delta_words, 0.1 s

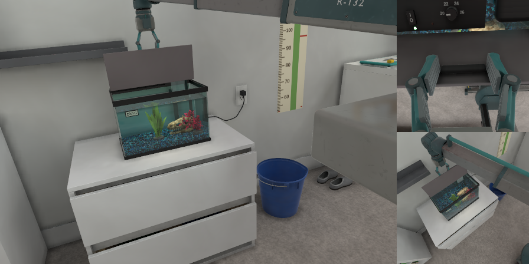R -217 79 1171, 0 100 2, 94 0 35, 60. Camera 1061, -3 37 93, 100 8 0

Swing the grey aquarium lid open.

R left 6 down 3 away 19 tipnear 4 tipright 1 close 8
